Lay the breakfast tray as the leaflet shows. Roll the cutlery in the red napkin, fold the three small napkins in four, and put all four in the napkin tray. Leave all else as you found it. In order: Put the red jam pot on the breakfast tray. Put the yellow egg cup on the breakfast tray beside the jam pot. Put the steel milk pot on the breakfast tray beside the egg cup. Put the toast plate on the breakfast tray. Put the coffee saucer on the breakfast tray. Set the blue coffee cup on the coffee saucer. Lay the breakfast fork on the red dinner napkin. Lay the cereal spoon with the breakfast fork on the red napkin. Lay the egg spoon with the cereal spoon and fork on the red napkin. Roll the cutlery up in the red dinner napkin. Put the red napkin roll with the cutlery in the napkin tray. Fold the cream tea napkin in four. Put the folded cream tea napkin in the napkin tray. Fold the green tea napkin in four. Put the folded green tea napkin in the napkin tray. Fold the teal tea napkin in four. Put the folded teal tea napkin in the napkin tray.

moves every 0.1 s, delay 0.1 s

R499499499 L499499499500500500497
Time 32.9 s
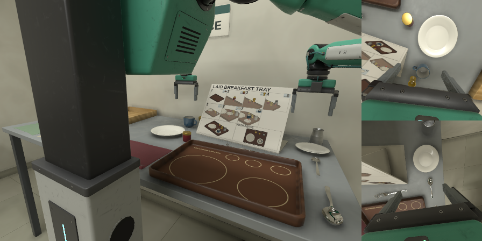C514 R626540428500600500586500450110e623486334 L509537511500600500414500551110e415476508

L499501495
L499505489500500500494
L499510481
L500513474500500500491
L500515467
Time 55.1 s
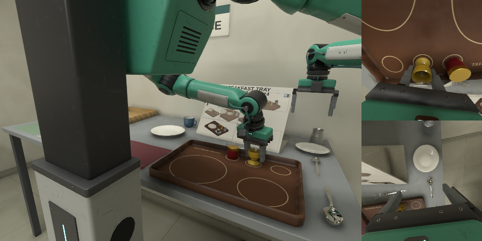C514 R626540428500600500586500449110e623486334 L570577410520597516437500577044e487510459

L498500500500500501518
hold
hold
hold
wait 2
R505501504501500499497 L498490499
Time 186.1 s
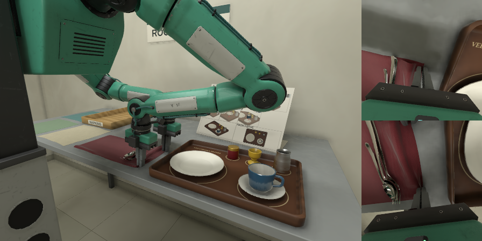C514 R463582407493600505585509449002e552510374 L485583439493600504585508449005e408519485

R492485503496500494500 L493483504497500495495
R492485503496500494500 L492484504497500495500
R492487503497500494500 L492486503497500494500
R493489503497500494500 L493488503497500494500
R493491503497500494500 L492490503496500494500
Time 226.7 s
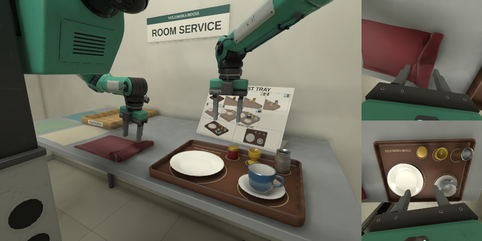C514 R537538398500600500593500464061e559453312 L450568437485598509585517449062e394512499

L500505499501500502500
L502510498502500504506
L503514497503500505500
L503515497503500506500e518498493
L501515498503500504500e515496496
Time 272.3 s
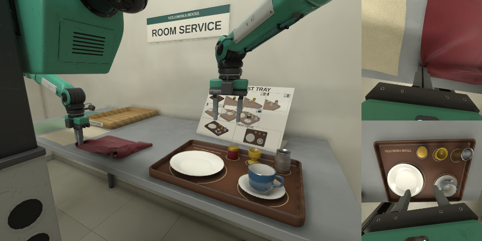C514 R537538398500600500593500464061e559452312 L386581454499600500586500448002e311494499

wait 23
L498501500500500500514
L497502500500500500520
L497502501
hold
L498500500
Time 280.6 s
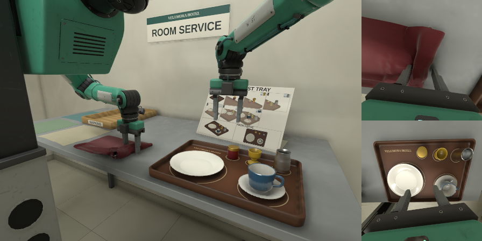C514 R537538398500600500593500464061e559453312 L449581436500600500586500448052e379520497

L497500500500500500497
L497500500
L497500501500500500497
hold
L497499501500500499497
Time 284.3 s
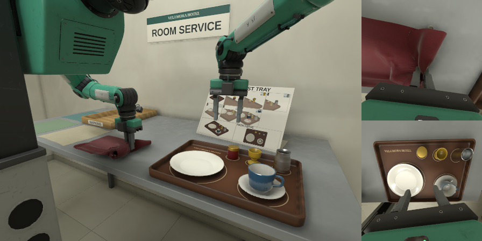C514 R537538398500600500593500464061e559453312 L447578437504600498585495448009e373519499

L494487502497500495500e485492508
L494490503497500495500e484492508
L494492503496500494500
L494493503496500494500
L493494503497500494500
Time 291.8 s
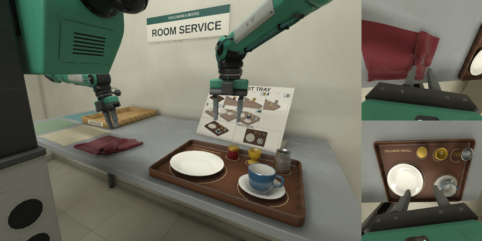C514 R537538398500600500593500464061e559453312 L428559450522597487583474450032e340500509

L500490500505500508500
L500491499505500507500e526498507
L499492499504500506500
L498494500502500505500
L498497500501500503500
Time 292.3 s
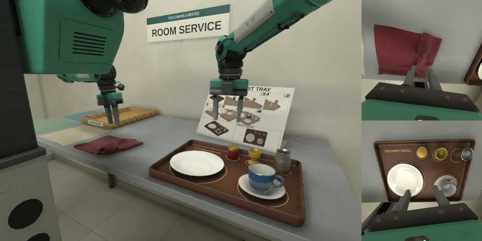C514 R537538398500600500593500464061e559452312 L428555450509599495585489449032e352500512

hold
hold
hold
B498503500
B491512500
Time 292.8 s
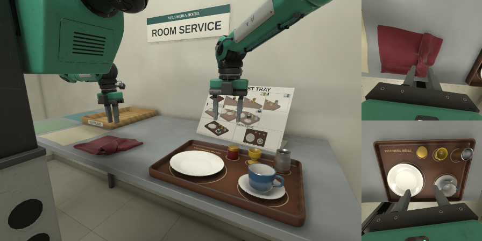C514 R536539398500600500593500464061e558452312 L428554450507600495585491449032e352500512

B481525500
B473536500
B468542500
B467544500
B471539500
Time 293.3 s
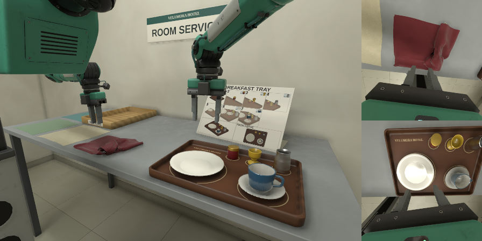C514 R513538395500600500593500464061e536452310 L404554447508600495585491449032e329500510

B478529499
B487516499
hold
hold
hold
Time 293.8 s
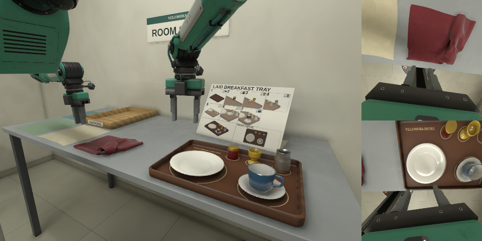C514 R504538394500600500593500464061e526453308 L395554446507600495585491448032e320500509

hold
hold
hold
hold
hold
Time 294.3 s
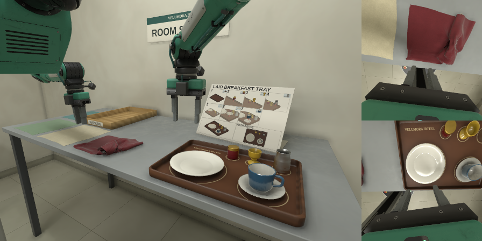C514 R503538394500600500593500464061e526452308 L395554446507600495585491448032e320500509

R491501504 L500501502
R481501508500501500497 L500502505
R470502513 L500503507
R462503517500502500497 L500503509
R456505520500502500500 L500504510501500501500
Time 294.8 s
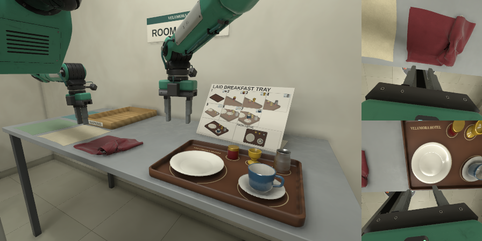C514 R493540399500600500593500462055e530458317 L395556449507600495585491448032e318499509

R453506522500502500500 L501504512
R451506522500502500500 L502505513
R451505522500502500495e507532562 L502506515
R451505522500502500500e502532565 L502506516500500501500
R451505522500502500500e496533567 L502507517501500501500
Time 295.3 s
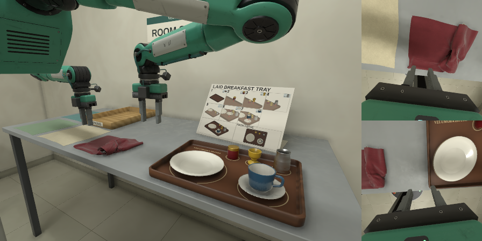C514 R469543411500600500591500458050e535475348 L397559456506600496585493448032e317497509

R451506522500502500500 L503508518501500501500
R452506522500502500495 L503508519
R451506522500502500500 L503508519501500501500
R451506522500502500500 L503508519501500501500
R451505522500502500500 L504507518
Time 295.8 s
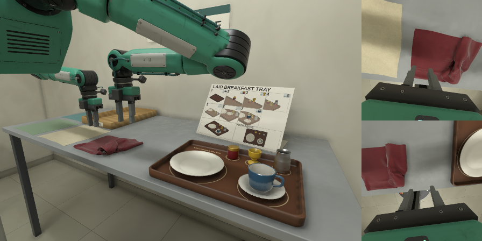C514 R441547425501600500589499454045e526493382 L400564468503600498585496448032e316496510

R452506522500502500495 L504507518501499501500
R451506522501502501500 L503507517e502495503
R451506522501502501500 L503507517501500501500
R453505521500502500500 L503506515
R453506521500502500495 L503506513
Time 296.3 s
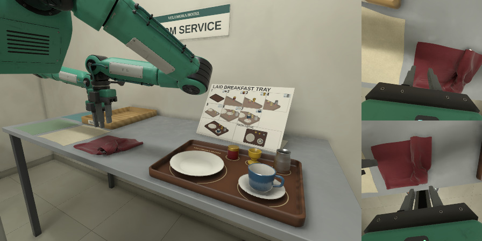C514 R418549436500600500587500451040e506505408 L401567476502600499586498449032e316494511

R453508520500502500500 L502505513501500501500
R455511520501502500500 L502505512
R458517518501502501500 L503504510
R462523516e464515513 L502503509
R467528513 L502503508
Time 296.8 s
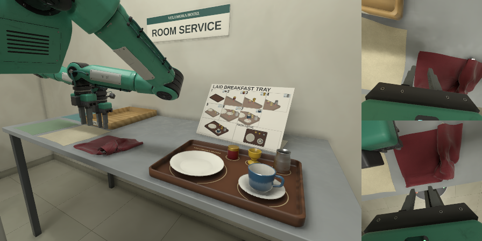C514 R395557447500600500586500448035e485512422 L403570482501600499586499448032e316494511

R472529511 L502503508501500501500
R477527508 L502502506
R481523507 L502501505
R487517504 L502501504
R491511503 L501501503
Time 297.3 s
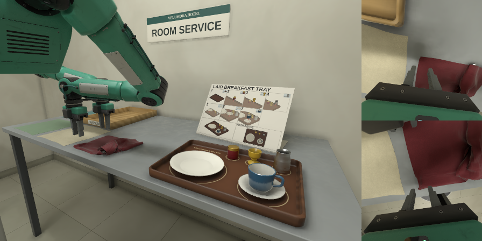C514 R383571452500600500586500448035e473517425 L403572487500600500586500448032e317494511

R495506501
hold
hold
hold
hold
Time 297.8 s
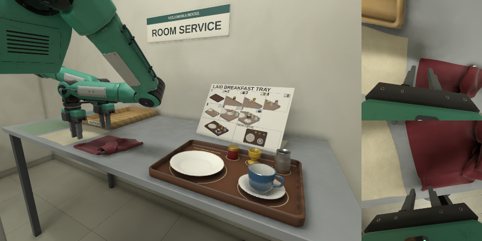C514 R382572452500600500586500449035e472517425 L404572487500600500586500448032e317494511

hold
R501499498 L501499498
hold
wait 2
R502506498500500499500 L500506498
R503514498 L500514497
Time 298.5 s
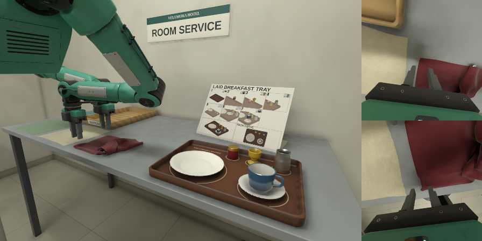C514 R382572452500600500586500449035e472517425 L404572487500600500586500448032e317494511

R503517497e500507493 L500518496
R503516498 L501517497
R501513498 L501513497
R501509499 L500509498
R500508499 L500508499
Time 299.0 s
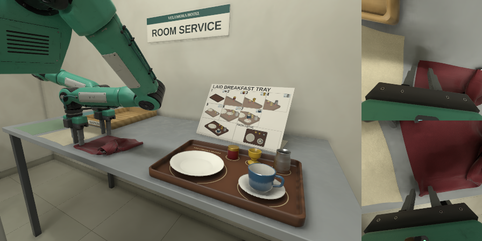C514 R383580452500600500586500449035e472520422 L404581486500600500586500448032e318498509

R500507499 L500507499
hold
hold
hold
hold
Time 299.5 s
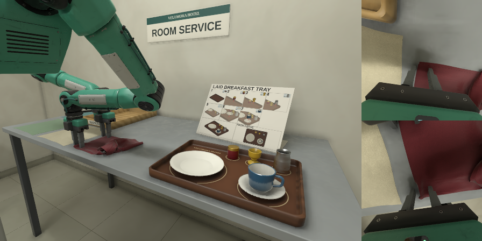C514 R383582452501600500586499449035e471520422 L404583485500600500586500448032e318499509

hold
L500500499
hold
hold
R501502498500500500495 L500500499500500501496
R501502498500500500489 L501500499500500501490
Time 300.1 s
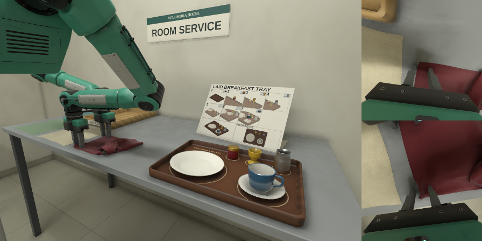C514 R383582452501600500586499449030e471520422 L404583485500600500586500448028e319499509

R501502498
R501502498500500501493 L501500499500500500493
R502502498 L501500498
R502502498500500500494 L502501498500500500495
hold
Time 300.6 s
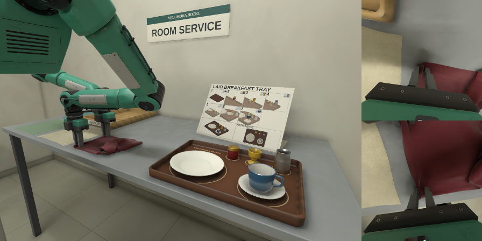C514 R384582451501600500586499449011e472520422 L404583485500600500586500448010e319499509

R502502498501500500496 L501501498500500500497
L502501498
R503502498500500500495
hold
L501501498
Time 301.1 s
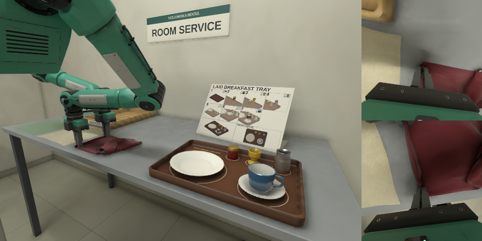C514 R384582451500600500586500449003e473520422 L405583485500600500586500448007e319499509

R502503498
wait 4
R504495496500500501500 L504493497501500501500e507496503
R507486495 L507485495501500502500
R508478495501501502500 L509478494502500502500
R507475494502500503500 L509476493502500503500
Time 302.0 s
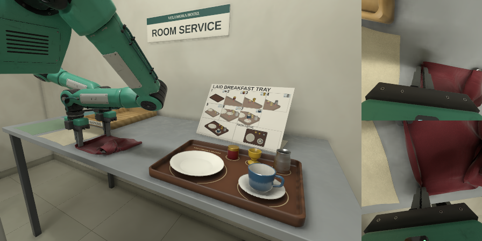C514 R386579450499600500586501449003e476519421 L406579484498600501586502449007e323498510

R508476493502500503500e515495496 L510475493502500503500
R510476493502500502500e516495495 L512475492501500503500
R512478492501500502500 L513477491501500502500
R513479491501500502500 L515479491501500502500
R515480490501500502500 L515481490501500502500
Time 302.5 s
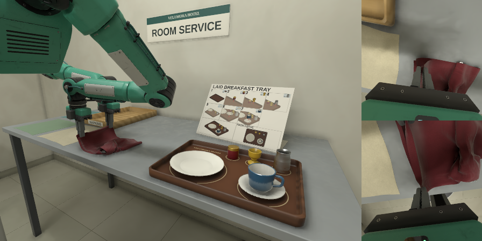C514 R392566446494600504586507449003e485516419 L413566480494600504586507449007e332495512

R516480490501500502500 L517480490501500502500
R517482489501500502500 L517482489501500502500
R517484488501500502500 L518484488502500503500
R518487488501500502500 L519487487
R519489488501500502500 L521488487501500502500
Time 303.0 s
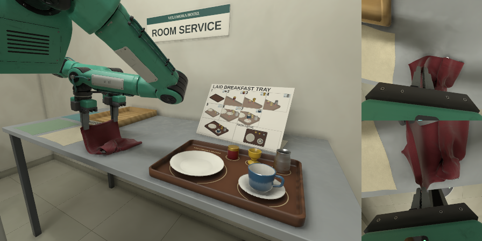C514 R400557441491599506585511449003e495511414 L421558475490599506585512449007e345493512

R520490487502500502500 L521490487501500502500
R520491486502500502500e524495478 L521491487502500503500
R521493486501500503500 L522493486
R521496487501500503500 L522495486502500502500
R520499488502500503500 L520499487502500503500
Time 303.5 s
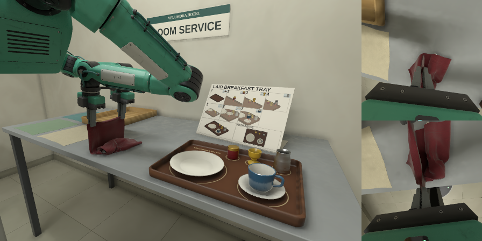C514 R411553435486599508585516449003e508508402 L433553468486599508585516449006e361493508

R519502487502500504500 L520502488502500504500
R519506487503500504500 L520506488503500504500
R519508487503500504500 L519509487503500504500
R519510488503500505500 L518511487503500504495
R519511488503500505500 L518512488503500505500
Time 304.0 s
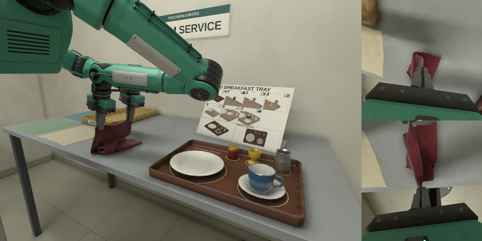C514 R422556428478597513583525450003e519504384 L444557461478597513583526451002e376495500

R517513489503500505500 L517513489503500505500
R516515490503500505500 L516514490503500504500
R515517491503500505500 L515516491503500504500
R513518491503500505500 L514517491503501504500
R512518492503500505500 L512519491503501505500
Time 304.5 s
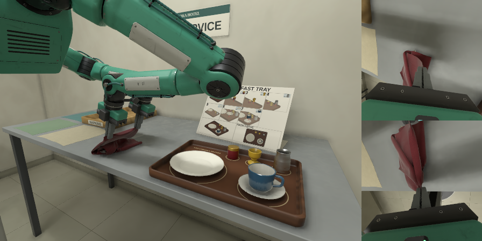C514 R431564423470594518580535452003e526500364 L453564456470594518580535452002e390497489

R511517493503500504500 L511518492503500504500
R509515494502500503500 L509515494502500503500
R506511495502500503500 L506510495501500502500
L502505498501500501500
R500501499
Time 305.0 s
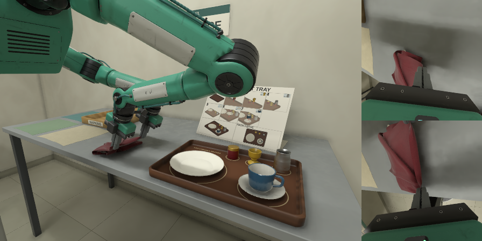C514 R436572420464591522578542453003e527497355 L458572453464591522578542453002e396499481

L499499500500500500500
hold
hold
hold
hold
R498499500 L498500500
